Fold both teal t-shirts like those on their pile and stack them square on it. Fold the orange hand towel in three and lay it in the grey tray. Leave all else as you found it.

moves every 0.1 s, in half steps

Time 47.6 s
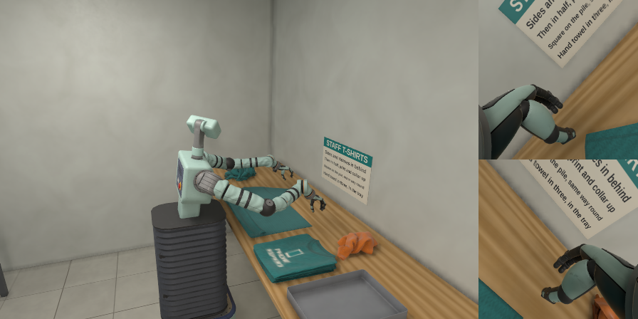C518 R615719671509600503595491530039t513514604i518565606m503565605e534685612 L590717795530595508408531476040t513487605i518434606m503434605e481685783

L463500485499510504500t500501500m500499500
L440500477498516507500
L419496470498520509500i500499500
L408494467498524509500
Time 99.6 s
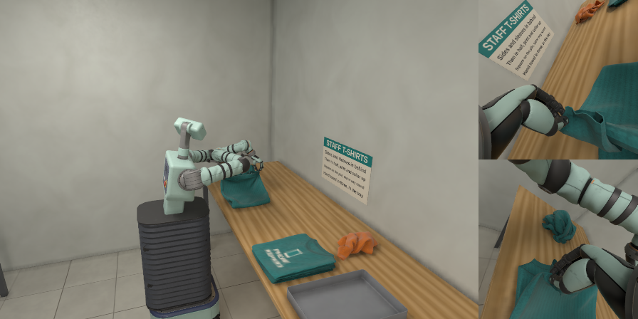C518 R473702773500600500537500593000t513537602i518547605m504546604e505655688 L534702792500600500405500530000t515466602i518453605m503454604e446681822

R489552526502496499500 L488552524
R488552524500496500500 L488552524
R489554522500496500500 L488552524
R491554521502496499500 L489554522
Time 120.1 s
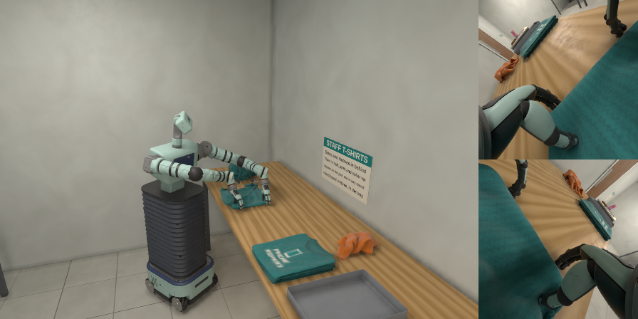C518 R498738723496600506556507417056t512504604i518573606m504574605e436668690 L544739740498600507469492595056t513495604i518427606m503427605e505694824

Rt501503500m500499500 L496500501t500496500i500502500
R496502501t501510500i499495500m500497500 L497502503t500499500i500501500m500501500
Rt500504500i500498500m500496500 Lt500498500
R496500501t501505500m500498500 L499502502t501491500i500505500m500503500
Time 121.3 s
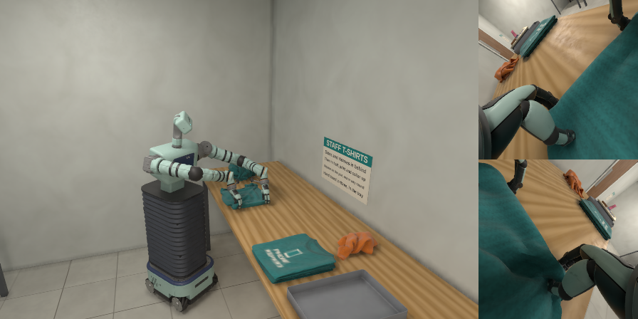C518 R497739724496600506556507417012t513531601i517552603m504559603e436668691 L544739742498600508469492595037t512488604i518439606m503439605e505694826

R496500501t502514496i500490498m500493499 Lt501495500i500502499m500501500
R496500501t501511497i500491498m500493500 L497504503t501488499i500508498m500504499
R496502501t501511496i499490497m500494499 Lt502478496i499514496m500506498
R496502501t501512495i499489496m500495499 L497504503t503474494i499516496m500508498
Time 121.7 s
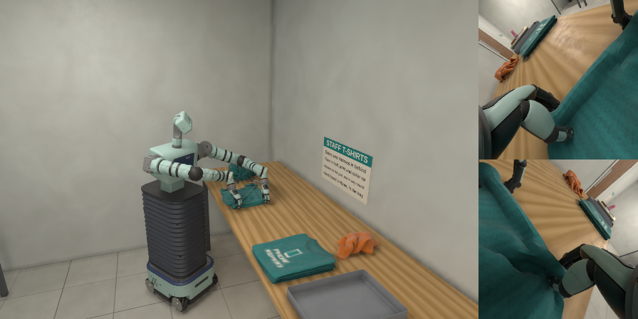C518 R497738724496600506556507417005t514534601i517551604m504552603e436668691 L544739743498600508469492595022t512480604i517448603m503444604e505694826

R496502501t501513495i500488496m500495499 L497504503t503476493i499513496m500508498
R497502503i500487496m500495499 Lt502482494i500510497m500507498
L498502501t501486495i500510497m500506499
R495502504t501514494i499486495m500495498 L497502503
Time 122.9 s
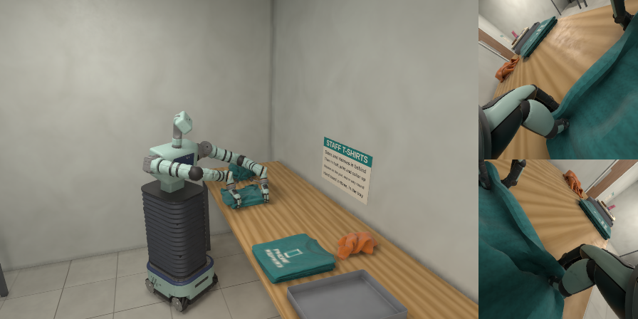C518 R496738725497600506556507417004t514534602i518550605m503550604e436667691 L543739743498600507469493595005t513470603i516454604m504452604e505694828

hold
Rt501517493m501494498
Lt503480492m501508497
Li503515494
R496502501i499484494m500493498
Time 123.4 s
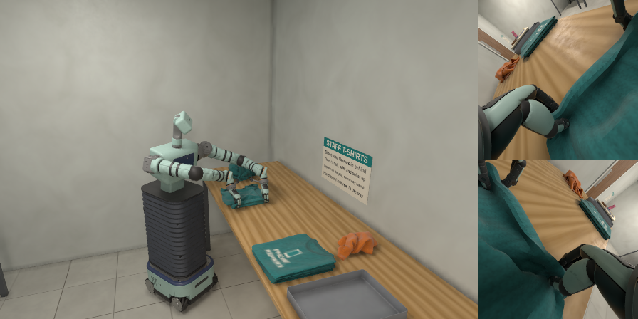C518 R496738725497600506556507417004t514534602i518550605m504550605e436667691 L543739744498600507469493595004t513470603i517454605m504453605e505694828

R495492504498500499500 L499494504498500499500i501516494
R495478504495500497500m500493497 L497480505496500499500t502479491
R495458505493500496500t502518492m500493497 L496458507493500498500m499509496
R494440508491500496500i499484493 L494438508491500496500t501477491
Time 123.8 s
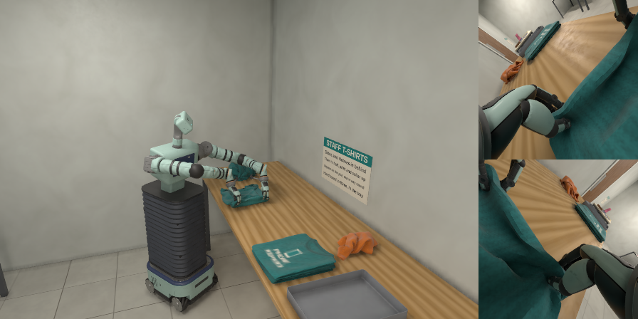C518 R496732726499600502556502417003t514533603i517550605m504550605e436664692 L543733745499600503469497595004t515472604i523457605m503453605e505692830

R492430508493500496500m500493497 L492430510491500496500i493512494m500510496
R492430510493500496500 L492430510491500498500t501476490
R493432512493500496500 L492430510493500498500t501475490i493513494
R493434512495498497500 L493432512495500497500
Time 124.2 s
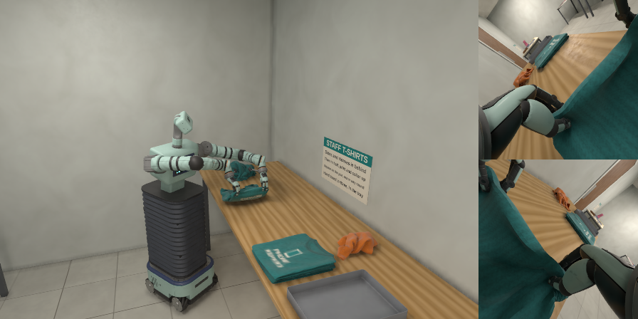C518 R495717729502600496556496417003t513533603i515549605m503549605e437652693 L542718747502600497469504595004t515472604i521456605m504454606e505685836

R493434512498498499500 L494434514496498499500
R494432514497498497500 L492432515494498500500i496516492m500510495
R493432512495498497500 L492432515i497517492
R492434510496498499500 L492432517496498499500
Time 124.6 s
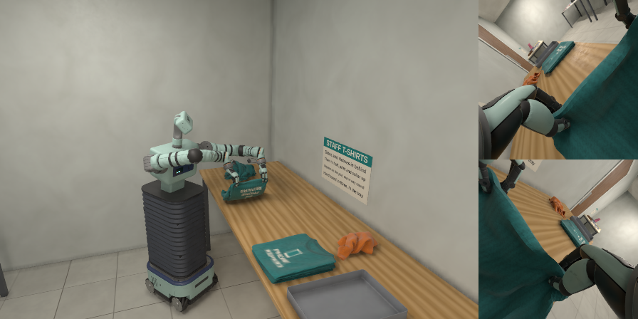C518 R494703731504600493557492419003t513533603i515549605m503549605e435642695 L541703750503600493467507594004t513471604i518456605m503455605e505677840

R494434508495498497500 L494432516495496497500
R495432505495498497500 L494434514495496497500
R497432503495496497500e491472505 L491432513496498499500t502475489
R496432501495496497500 L491432513494496500500
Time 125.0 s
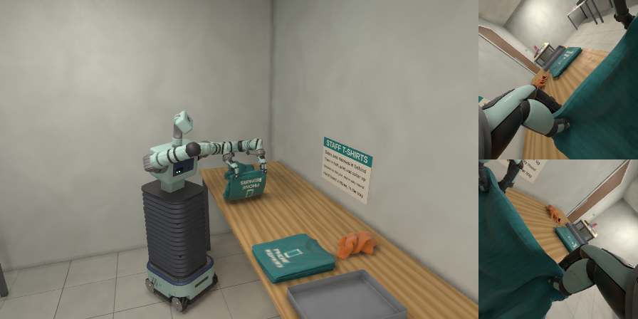C518 R494688732507599490559488420003t513534603i515549605m503549605e433633697 L540688753504599489465512593004t513471604i518456605m503455605e504669844

R496434499495496495500 L491434513493494498500
R496434499495494495500 L490432515495494497500
R494432500495492495500 L489432513495494497500e497476505
R494432500495492495500 L491432511493492496500
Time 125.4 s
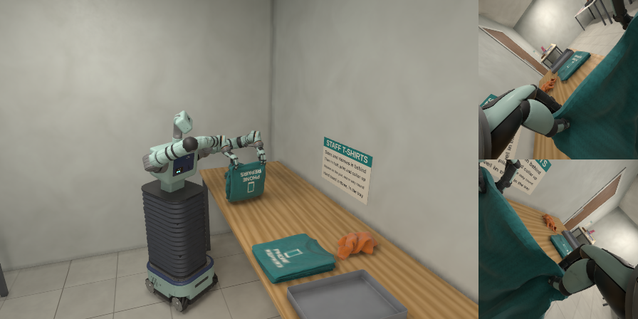C518 R494674732511599487563483424003t513534603i515549605m503549605e429625697 L538674756507599484460517590004t513471604i518456606m503455606e503662847

R495432497492490494500 L490432507493490496500
R495432495492488494500e487484491 L488430501493490496500
R494436485494488493500 L486436495491488496500
R496442472494486493500 L485440492491484496500
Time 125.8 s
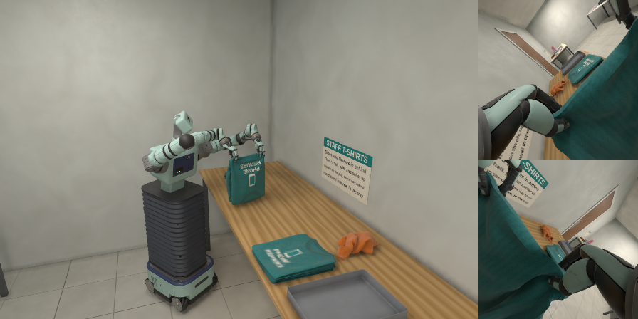C518 R494659730517597483569476431003t514534603i514549605m503549605e425620694 L537660756512597479453524585004t513471604i518456606m503455606e502656848

R499444461492484494500 L484444486493484496500
R500450454494484493500 L483448482492484494500
R498462463496486493500 L485460483492486494500
R497474474496492495500t501518492 L489474489495492497500
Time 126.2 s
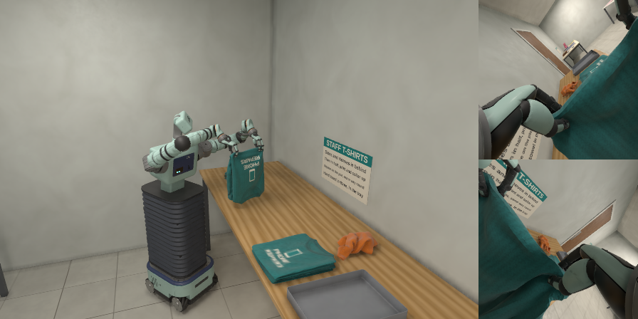C518 R494650721523595481574470440002t514534603i514549605m503548604e421620685 L534651752518595476445530578004t512471604i518456606m503454606e503652845

R499484488497496497500 L493486496498496499500
L496492501
hold
hold
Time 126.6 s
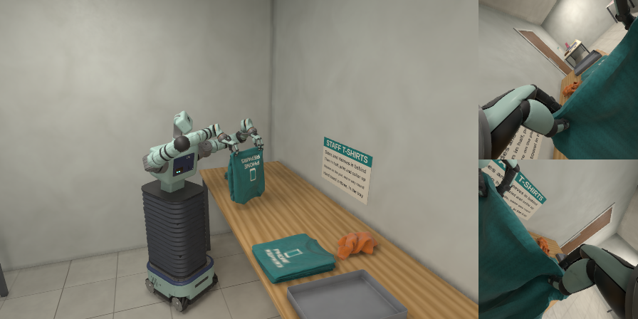C518 R495649721524595480575469442002t514534603i514550605m503548604e420620684 L534650752518595475444531577004t512471604i518456606m503454606e503651845

hold
hold
hold
R494498500 L496496499
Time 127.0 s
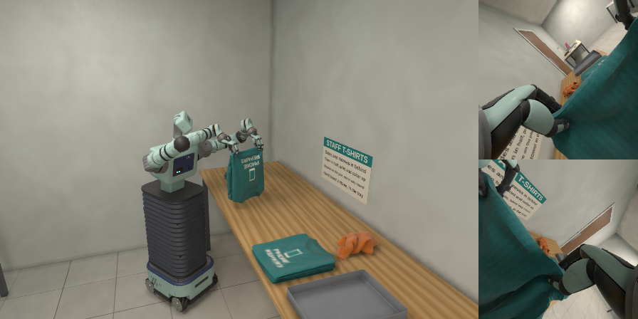C518 R495649720524595480575469441002t514534603i514550605m503548604e420620684 L534650752518595475444531577004t512471604i518456606m503454606e503651845

hold
R496496499
hold
hold
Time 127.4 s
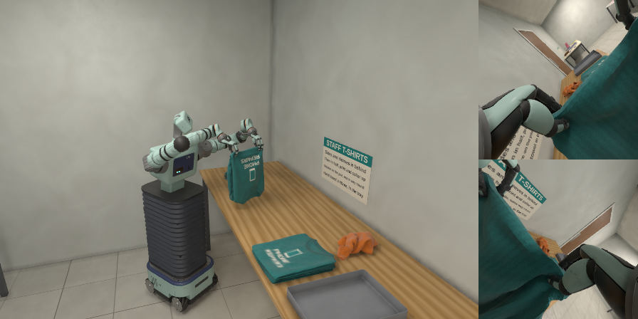C518 R495649720524595480575469441002t514534603i514550605m503548604e420620683 L534650752518595475444531577004t512471604i518456606m503454606e503651844

hold
hold
hold
hold
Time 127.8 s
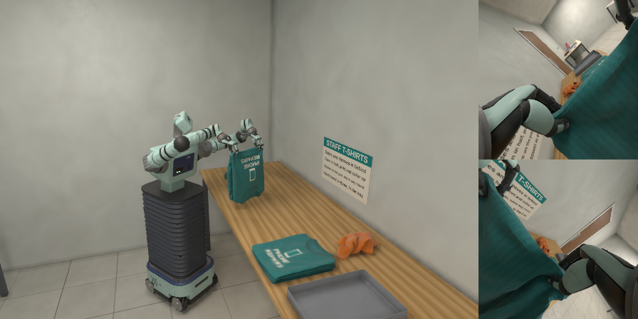C518 R495649720524595480575469441002t514534603i514550605m503548604e420620683 L534650752518595475444531577004t512471604i518456606m503454606e503651844

hold
hold
hold
hold
hold
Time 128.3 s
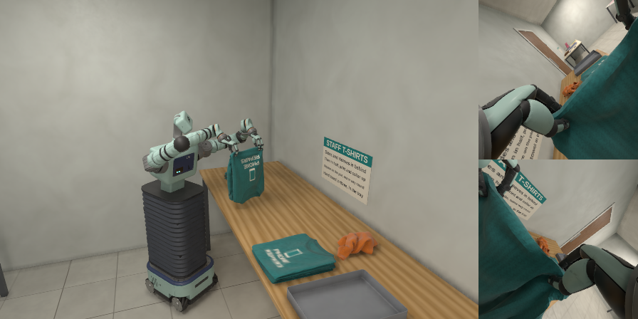C518 R495649720524595480575469441002t514534603i514550605m503548604e420620683 L534650752518595475444531577004t512471604i518456606m503454606e503651844

hold
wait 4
R495496497 L495496497
R491494482499498498500 L489494484499498498500
R487492462499496498500 L483490467497496497500
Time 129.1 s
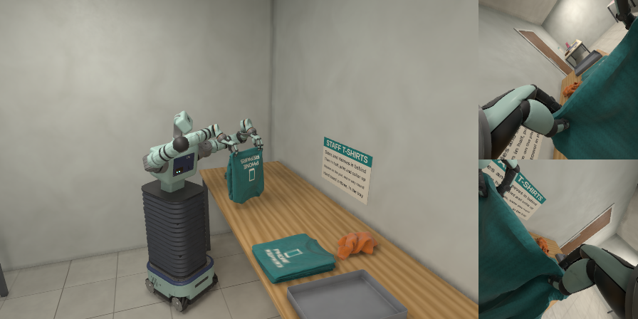C518 R494649718525595480575468442002t514534603i514550605m503548604e419620682 L533649750519595475443532576004t512471604i518456606m503454606e504651843

R483488438497492497500e476528444 L473486447495492497500
R479486423496490495500 L467484434495490495500
R477486417496492493500 L466484429495490495500
R478484419496492493500 L464482431492492494500i498517492
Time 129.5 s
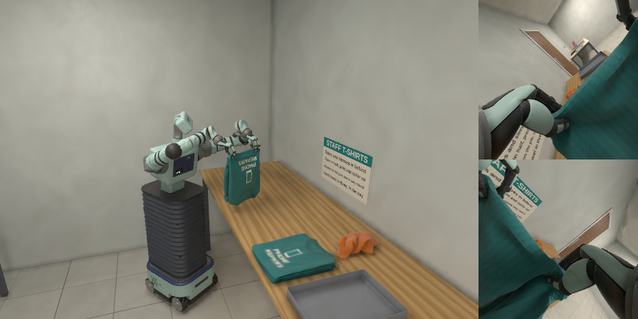C518 R491646701531593480577463448002t514534603i514550605m503548604e411626668 L527647735524593473439536571004t512471604i518456606m503454606e509651830

R478484421496490493500 L465482435492492494500
R478484421496490493500 L465484435495490495500
R478484419496492495500 L464484431495490495500
R477484417496492495500 L466484429494492493500
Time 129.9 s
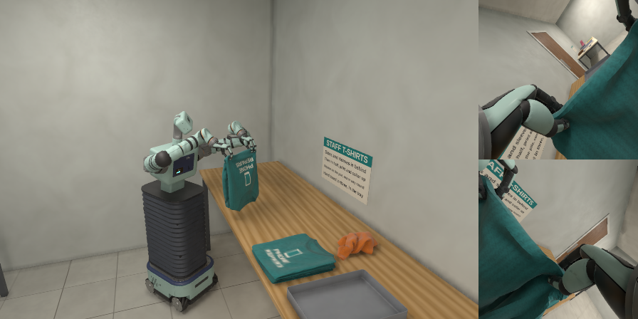C518 R487643683536591480579459455002t515534603i514550605m503548604e399633656 L520644720529591471436541564004t512471604i519456606m503454606e511648813

R478486419496490493500 L466484430494492493500
R479486423496492493500 L468484436494490493500
R483488440496494495500 L474488451495492495500
R488490464499496496500 L481490470495496497500
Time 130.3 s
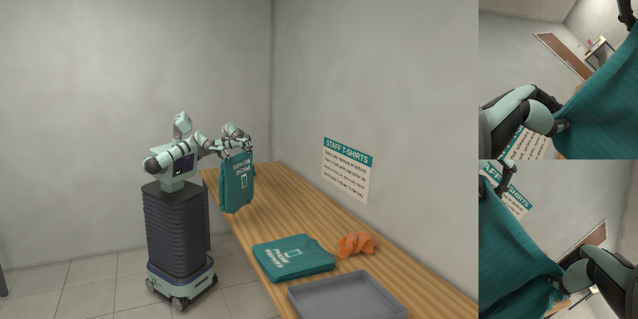C518 R483641667541589480580454461002t515534603i514549605m503548604e388640648 L514641706534589470433546559004t512471604i519456606m503454606e510644798

R494492487499498498500 L491494490
L498496501
hold
R499498502
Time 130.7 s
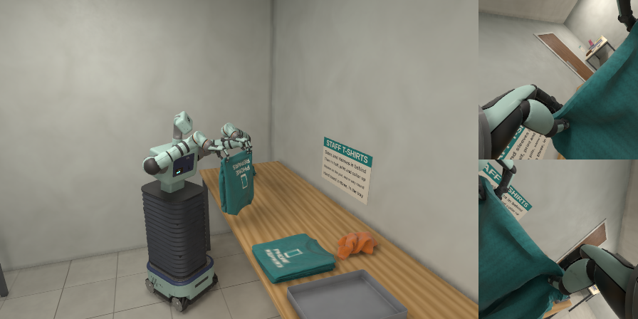C518 R483641666542589480580454462002t515534603i514549605m503548604e386640648 L514641705535588469433547558004t512471604i519456606m503454606e510644795

L497496503499500498500
hold
R499496502
hold
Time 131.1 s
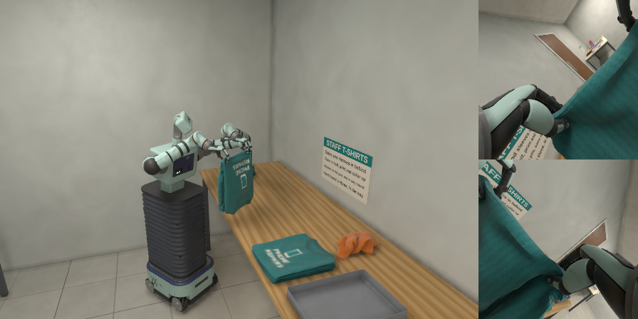C518 R483641666542589480580454462002t515534603i514549605m503548604e386641648 L514641705536588469434547558004t512471604i519456606m503454606e510644796

R499496504
hold
hold
hold
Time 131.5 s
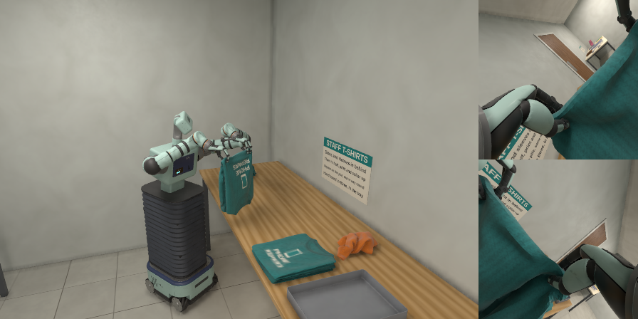C518 R483641666542589480580454462002t515534603i514549605m503548604e387640648 L514641705535588469434547558004t512471604i519456606m503454606e510644796

hold
hold
hold
hold
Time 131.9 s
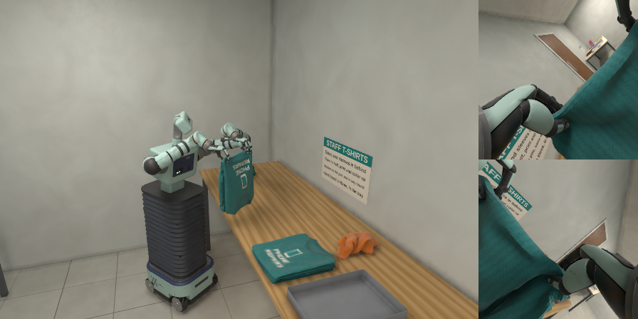C518 R483641666542589480580454462002t515534603i514549605m503548604e387640648 L514641705535588469434547558004t512471604i519456606m503454606e510644796

B501496502
B503491505
B504487508
B505483510
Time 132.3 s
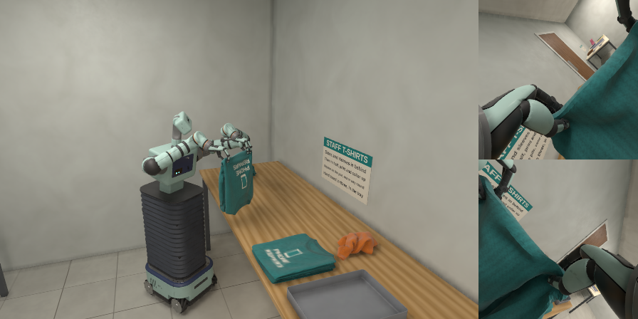C518 R484641664542589481581454463002t515534603i514549605m503548604e387640644 L514641704536588469433547557004t512471604i519456606m503454606e508644794

B506478513
L496496499 B508474516
B509470518
B510466520
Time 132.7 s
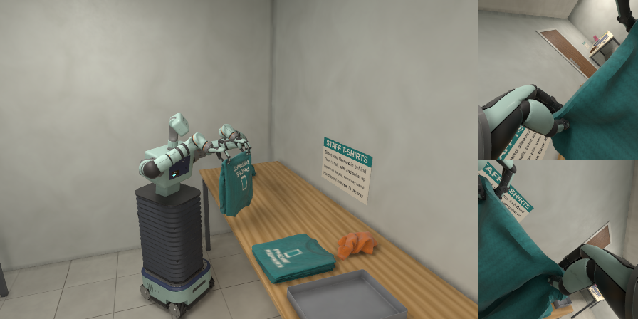C518 R485641657543589483582454467002t515534603i514549605m503548604e389640634 L513641699537588471430547553004t512471604i519456606m503454606e503644789

B512463522
B513459525
B514455527
B515452529
